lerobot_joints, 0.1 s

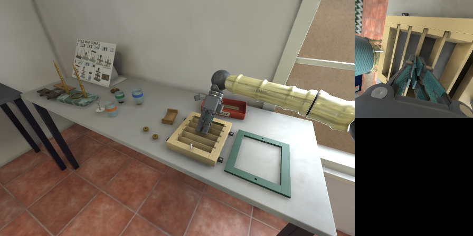R joints 97 28 85 88 132 92 -12, 696 18 37, -54 24 -81, 78 -24 -58, 5. Torso joints 457. Base. Camera 136 17 501, 79 16 -59, 20 -98 0
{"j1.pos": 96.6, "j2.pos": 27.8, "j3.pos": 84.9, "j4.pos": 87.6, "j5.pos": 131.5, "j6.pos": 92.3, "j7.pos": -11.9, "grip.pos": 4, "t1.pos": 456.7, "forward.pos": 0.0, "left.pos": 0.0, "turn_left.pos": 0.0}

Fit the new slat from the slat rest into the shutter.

{"j1.pos": 96.5, "j2.pos": 27.8, "j3.pos": 84.9, "j4.pos": 87.8, "j5.pos": 131.5, "j6.pos": 92.2, "j7.pos": -11.8, "grip.pos": 13, "t1.pos": 456.5, "forward.pos": 0.0, "left.pos": 0.0, "turn_left.pos": 0.0}
